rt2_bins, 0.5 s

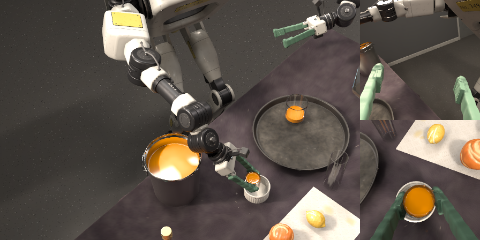R 901 -169 96, 38 52 -76, 81 -58 0, 42. L 455 199 204, -20 -96 -19, -86 26 -43, 124. Camera 1684 -682 1585, -59 21 -78, 42 91 -7

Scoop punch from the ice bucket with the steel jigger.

0 132 124 127 75 119 155 182 128 128 128 128 128 128 0
